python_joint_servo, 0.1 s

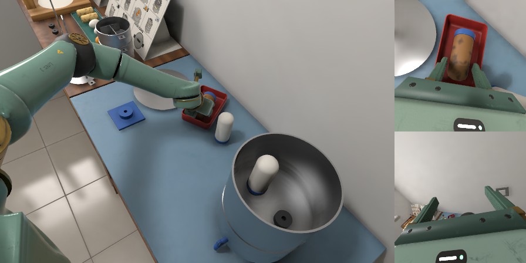R joints 101 42 -39 120 -133 77 29, 464 -92 675, 73 68 -7, 66 -73 -19, 110. L joints 63 65 -86 79 -156 59 68, 527 558 47, 41 41 -82, 70 -71 0, 58. Torso joints 344. Base. Camera 269 -25 737, 24 56 -79, 95 -32 6
right.servo_j([1.760, 0.736, -0.684, 2.092, -2.323, 1.344, 0.506])
right.gripper.move(0.110)
left.servo_j([1.095, 1.142, -1.493, 1.384, -2.723, 1.028, 1.187])
left.gripper.move(0.058)
torso.move(0.344)
base.move(0.000, 0.000, 0.000)

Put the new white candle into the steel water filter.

left.servo_j([1.175, 1.217, -1.482, 1.535, -2.692, 1.173, 1.080])
left.gripper.move(0.061)
